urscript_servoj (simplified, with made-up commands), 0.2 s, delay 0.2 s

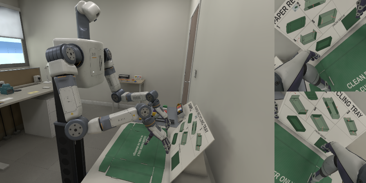R joints 14 12 -24 97 5 -78 25, 531 -132 104, -13 2 -99, 99 2 -13, 96, tips 15 -12 123, 21 106 124, 4 106 125, -13 107 122, -28 104 102. L joints 14 9 -22 94 6 -78 16, 530 124 92, -17 2 -98, -98 13 17, 96, tips 15 12 123, 21 -106 124, 4 -106 125, -13 -107 122, -28 -104 102. Torso joints 864. Base. Camera 558 -808 588, -20 94 -26, 98 21 3
right: servoj([0.2473, 0.2022, -0.4225, 1.6999, 0.0955, -1.3647, 0.4343])
right: rq_move(0)
right: set_thumb([0.015, -0.012, 0.123])
right: set_index([0.021, 0.106, 0.124])
right: set_middle([0.004, 0.106, 0.125])
right: set_ring([-0.013, 0.107, 0.122])
right: set_little([-0.028, 0.104, 0.102])
left: servoj([0.2522, 0.1487, -0.3843, 1.6412, 0.1123, -1.3633, 0.2708])
left: rq_move(0)
left: set_thumb([0.015, 0.012, 0.123])
left: set_index([0.021, -0.106, 0.124])
left: set_middle([0.004, -0.106, 0.125])
left: set_ring([-0.013, -0.107, 0.122])
left: set_little([-0.028, -0.104, 0.102])
set_torso([0.864])
set_base([0.000, 0.000, 0.0000])

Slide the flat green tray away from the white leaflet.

right: servoj([0.2270, 0.1915, -0.4013, 1.6908, 0.0982, -1.3825, 0.3790])
left: servoj([0.2522, 0.1488, -0.3844, 1.6433, 0.1119, -1.3654, 0.2710])
set_base([0.000, 0.000, 0.0001])
